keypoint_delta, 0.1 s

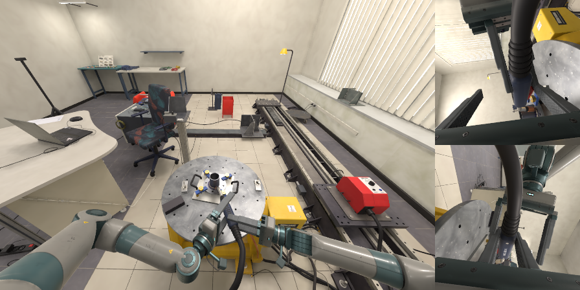R 55 607 307, -93 11 34, -8 -99 9, 34. L 52 585 358, 54 15 83, -6 99 -13, 125. Base. Head 0 35. Camera 750, 0 58 81, 100 0 0

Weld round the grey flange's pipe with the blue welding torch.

R499499499500487502502508501 L500500500 B500500500
